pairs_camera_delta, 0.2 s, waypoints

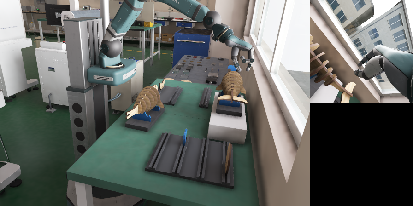R 363 -142 998, 8 99 8, 96 -6 -27, 7, tips 15 31 124, 16 63 126, 6 44 74. Base. Camera 541, 3 -92 -40

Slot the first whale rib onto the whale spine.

position x=-10 y=+22 z=-52 rotation rx=-3.3 ry=+0.0 rz=+2.4 grip=+1 thumb thumb_x=+0 thumb_y=+0 thumb_z=+0 index index_x=+0 index_y=+0 index_z=+0 middle middle_x=+0 middle_y=+0 middle_z=+0 | base forward=+0 left=+0 turn_left=+0.0
